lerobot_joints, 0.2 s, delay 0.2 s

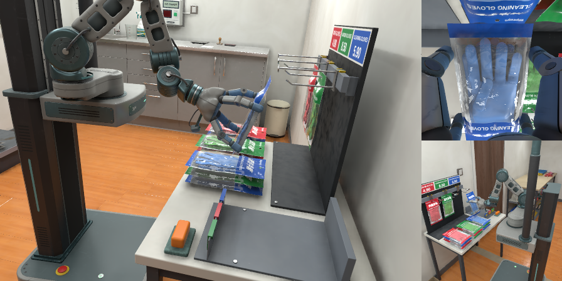R joints 93 -113 39 133 42 -52 -1, 564 -144 214, 94 -9 -34, 30 69 66, 160, tips 0 -91 156, 89 0 157, 0 90 156, -90 0 157. Torso joints 574. Base. Camera 525 -979 489, -8 92 -38, 99 11 7
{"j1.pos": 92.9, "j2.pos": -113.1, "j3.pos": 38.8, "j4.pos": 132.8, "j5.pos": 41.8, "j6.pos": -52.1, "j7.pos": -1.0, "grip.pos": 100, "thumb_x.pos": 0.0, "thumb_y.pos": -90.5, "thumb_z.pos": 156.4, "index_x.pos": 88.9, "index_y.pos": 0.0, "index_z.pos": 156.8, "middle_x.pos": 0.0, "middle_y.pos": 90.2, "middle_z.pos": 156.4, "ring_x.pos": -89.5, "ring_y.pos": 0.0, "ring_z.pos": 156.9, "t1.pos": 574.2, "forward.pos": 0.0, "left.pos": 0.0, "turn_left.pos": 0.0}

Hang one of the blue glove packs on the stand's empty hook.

{"j1.pos": 84.7, "j2.pos": -102.4, "j3.pos": 33.0, "j4.pos": 134.2, "j5.pos": 34.6, "j6.pos": -49.5, "j7.pos": -8.0, "grip.pos": 92, "thumb_x.pos": 0.0, "thumb_y.pos": -85.5, "thumb_z.pos": 158.0, "index_x.pos": 80.4, "index_y.pos": -1.0, "index_z.pos": 159.1, "middle_x.pos": -1.0, "middle_y.pos": 80.2, "middle_z.pos": 159.4, "ring_x.pos": -78.4, "ring_y.pos": -1.0, "ring_z.pos": 159.8, "t1.pos": 574.1, "forward.pos": 0.0, "left.pos": 0.0, "turn_left.pos": 0.0}
